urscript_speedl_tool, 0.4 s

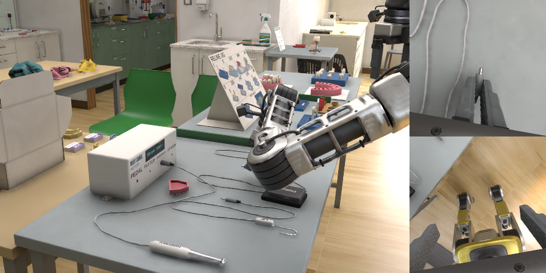R 472 193 1099, 0 100 0, 83 0 55, 110. L 132 451 1099, -33 93 17, 45 0 89, 9. Camera 494, 0 32 95, 100 -1 0

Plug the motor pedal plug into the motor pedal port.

speedl(in_tool([0.000, 0.000, 0.000, 0.00, 0.00, 0.00]), a=5) # right
rq_move(0) # right
speedl(in_tool([0.125, -0.167, -0.016, 0.04, 0.01, -0.08]), a=5) # left
rq_move(254) # left
